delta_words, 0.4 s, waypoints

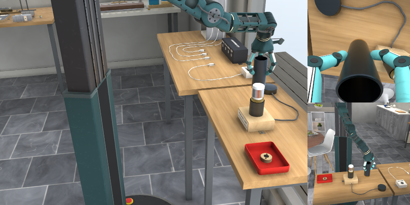R 437 604 1378, 0 100 0, -23 0 -97, 52, tips 0 -34 152, 30 17 152, -30 17 152. Base. Camera 1579, -2 47 88, 100 5 0

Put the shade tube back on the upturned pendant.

R left 3 up 84 near 12 ccw 6 close 15t500515495i481490493m518490493
